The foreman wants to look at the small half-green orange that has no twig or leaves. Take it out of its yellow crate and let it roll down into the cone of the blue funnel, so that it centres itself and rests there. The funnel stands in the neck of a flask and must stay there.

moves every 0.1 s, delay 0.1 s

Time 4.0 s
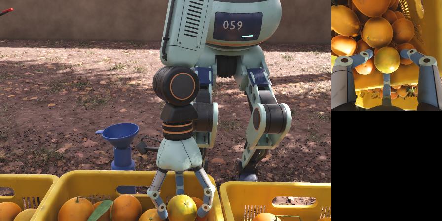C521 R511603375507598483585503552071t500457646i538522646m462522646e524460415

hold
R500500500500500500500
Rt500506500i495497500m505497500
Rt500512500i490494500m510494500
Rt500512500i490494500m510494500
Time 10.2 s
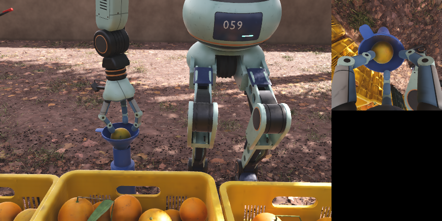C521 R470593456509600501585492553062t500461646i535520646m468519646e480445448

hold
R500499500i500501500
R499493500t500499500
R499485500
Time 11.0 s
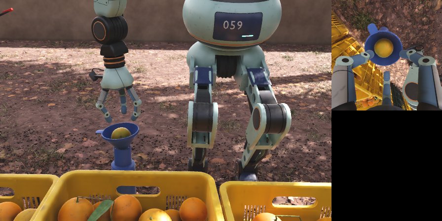C521 R469583456509600501585492553066t500459646i536521646m465520646e481435448

R497462500m499501501
R498472500
R499483500
R499491500
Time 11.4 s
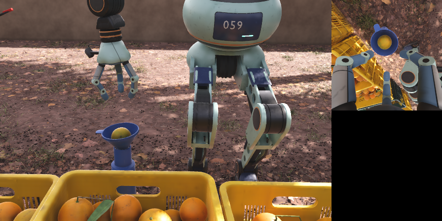C521 R468566456509600501585492553067t500459646i536521646m464521647e483419450

R500496500
hold
R500500500
hold
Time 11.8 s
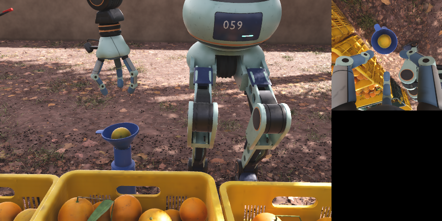C521 R468563456509600501585491553067t500459646i536521646m463521647e484416450

hold
hold
hold
hold
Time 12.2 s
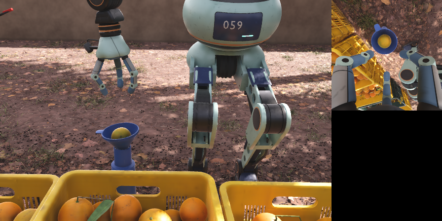C521 R468564456510600501585491553067t500459646i536521646m463521647e484417450

hold
hold
hold
hold
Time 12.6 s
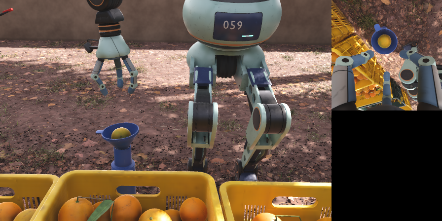C521 R468564456510600501585491553067t500459646i536521646m463521647e484417450

hold
hold
hold
hold
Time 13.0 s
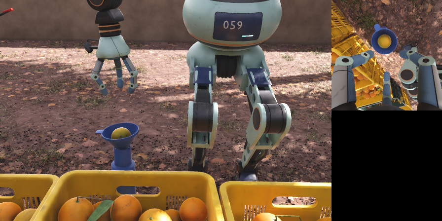C521 R468564456510600501585491553067t500459646i536521646m463521647e484417450

hold
hold
hold
hold
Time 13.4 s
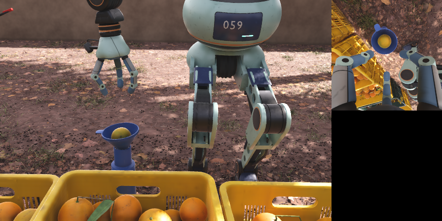C521 R468564456510600501585491553067t500459646i536521646m463521647e484417450

done
